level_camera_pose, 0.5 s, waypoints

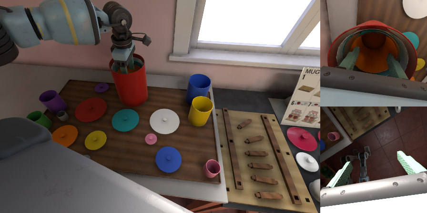R 355 226 -19, 0 100 0, 92 0 -40, 110. L -129 388 485, 0 100 0, -15 0 -99, 67. Base. Head 24 52. Camera 543, 0 79 62, 100 0 0
R589557245500600500592500460110 L468597371500600500485500401067 B500500500 E500500

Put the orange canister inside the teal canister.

L468596372500600500485500401082
